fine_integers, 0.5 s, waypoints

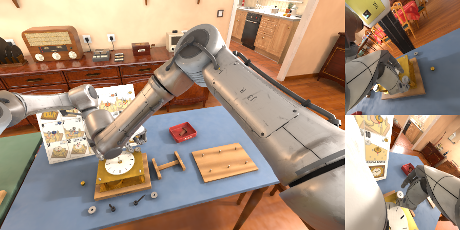R 639 -15 109, 2 -3 -100, 58 -82 4, 21, tips 14 25 134, 17 77 135, 7 47 75, -11 44 67. L 642 128 107, -4 0 -100, 97 24 -4, 21, tips 14 -24 134, 16 -77 136, 7 -47 75, -11 -43 67. Base. Camera 141 -24 638, 76 -23 -61, -28 -96 0
63931,-1539,10880,29613,9380,135,2091,1438,2492,13380,1663,7680,13543,728,4726,7511,-1053,4360,6710,64172,12798,10719,-19265,-24480,378,2134,1422,-2410,13414,1629,-7651,13567,731,-4678,7480,-1069,-4339,6716,0,0,0

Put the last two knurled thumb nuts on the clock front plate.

57766,-2662,12573,23906,19844,339,2074,1445,2501,13399,1620,7652,13570,628,4726,8011,-1053,4360,7110,55446,15207,12367,-10334,-29491,478,2071,1422,-2510,13414,1631,-7646,13564,659,-4663,8040,-1069,-4339,7116,23,22,5
